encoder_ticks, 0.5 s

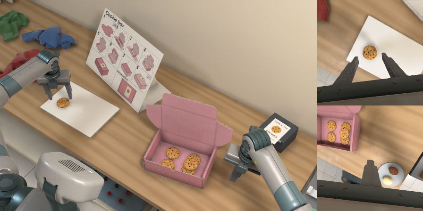R joints 69 51 -60 109 -94 95 -132, 588 -264 168, 6 21 -98, 10 -98 -20, 0. L joints 76 57 -80 67 77 -77 39, 705 577 75, 16 8 -98, 47 -88 0, 75. Torso joints 768. Base. Camera -335 -474 1581, 58 32 -75, 46 -89 -2
2829,2633,1365,3286,975,3125,549,0,2909,2696,1140,2814,2926,1171,2492,75,768,0,0,2048

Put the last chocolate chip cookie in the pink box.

2830,2632,1365,3285,975,3125,549,0,2881,2672,1141,2763,2923,1205,2469,75,768,0,0,2048
